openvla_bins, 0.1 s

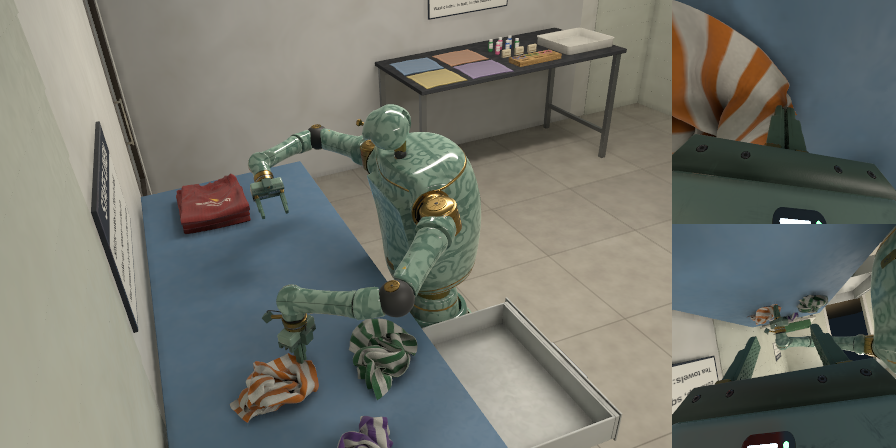R -208 -40 1996, 32 83 -45, 95 -23 22, 71. L -99 380 1670, 10 85 51, 56 -47 68, 2. Base. Camera 1986, -9 -85 -51

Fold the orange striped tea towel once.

128 128 128 128 128 128 165 127 118 122 130 128 132 3 128 128 128
